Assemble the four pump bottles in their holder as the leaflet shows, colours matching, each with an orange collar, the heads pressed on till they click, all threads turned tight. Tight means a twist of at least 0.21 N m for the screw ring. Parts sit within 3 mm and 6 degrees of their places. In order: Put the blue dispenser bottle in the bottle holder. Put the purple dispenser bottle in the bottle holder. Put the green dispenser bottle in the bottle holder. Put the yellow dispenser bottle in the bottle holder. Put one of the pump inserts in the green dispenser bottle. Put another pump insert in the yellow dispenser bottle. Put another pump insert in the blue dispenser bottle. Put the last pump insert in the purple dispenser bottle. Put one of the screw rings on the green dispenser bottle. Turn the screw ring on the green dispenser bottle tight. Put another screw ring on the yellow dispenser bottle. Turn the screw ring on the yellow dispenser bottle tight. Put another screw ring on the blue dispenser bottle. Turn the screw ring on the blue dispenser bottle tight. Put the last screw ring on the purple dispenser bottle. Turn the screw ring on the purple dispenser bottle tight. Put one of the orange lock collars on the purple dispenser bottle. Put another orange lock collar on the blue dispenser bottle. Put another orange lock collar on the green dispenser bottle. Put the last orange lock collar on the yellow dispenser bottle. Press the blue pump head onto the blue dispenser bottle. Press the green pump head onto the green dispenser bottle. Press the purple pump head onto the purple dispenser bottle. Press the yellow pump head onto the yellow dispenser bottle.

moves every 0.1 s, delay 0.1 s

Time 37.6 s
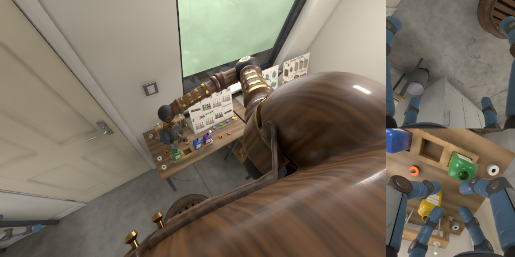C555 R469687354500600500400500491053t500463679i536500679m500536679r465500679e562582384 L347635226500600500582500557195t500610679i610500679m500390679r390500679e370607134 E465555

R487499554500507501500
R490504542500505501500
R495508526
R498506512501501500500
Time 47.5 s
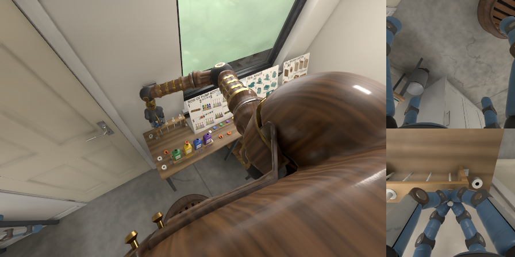C556 R436693392500600500404500526006t500487679i513500680m500513680r487500679e535588383 L347635226500600500582500557195t500610679i610500679m500390679r390500679e370607133 E465555

R502463500e503479504
R501458499e503476504
R501456500i489500494m500488494r509500495e500475504
R501457500t500508496i487500493m500487493r510500494e500476503
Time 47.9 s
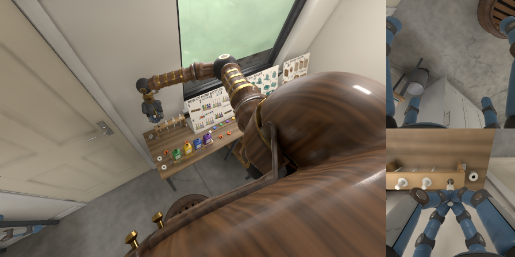C556 R436679392499600501404499527006t500487679i513500680m500513680r487500679e538580385 L347636226500600500582500557195t500610679i610500679m500390679r390500679e370607133 E465555

R501458500t500509495i486500492m500486492r512500493e501479502
R502459499e503481501
R507467493e505483501
R513475484e509484501
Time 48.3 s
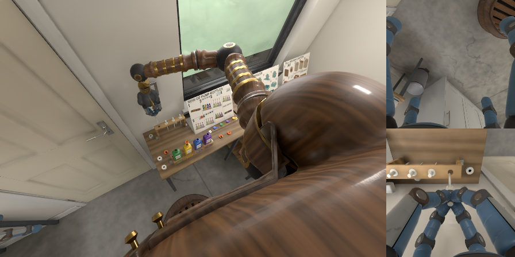C556 R437658391499600501404499527005t500487679i512500679m500512680r487500679e540570386 L347635226500600500582500557195t500610679i610500679m500390679r390500679e370607133 E465555

R522482470e518488501
R531485458e526492500
R537490451t500508496i488500493m501488493r510500494e529492499
R539494448t500509495i487500492m501487492r511500493e525494498
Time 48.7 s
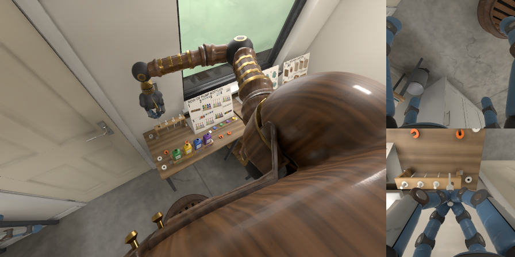C556 R445651380499600501404499527005t500487679i512500679m500512679r487500679e549564386 L347635226500600500582500557195t500610679i610500679m500390679r390500679e370607133 E465555

R538498447e524497498
R537501448i487500493m501487493r511500494e522500498
R537505450e519504498
R535509453e515506498
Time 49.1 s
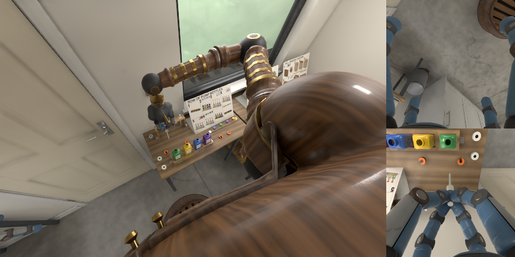C555 R460650357499600502404498527005t500487679i512500679m500512679r487500678e560562385 L347636226500600500582500557195t500610679i610500679m500390679r390500679e370608134 E465555

R527513464t500507496i488499494m501488494r509500495
R517514477i490499495m501489495r508500496
R508508488i488500494m501488494r510500495
Rt500508496
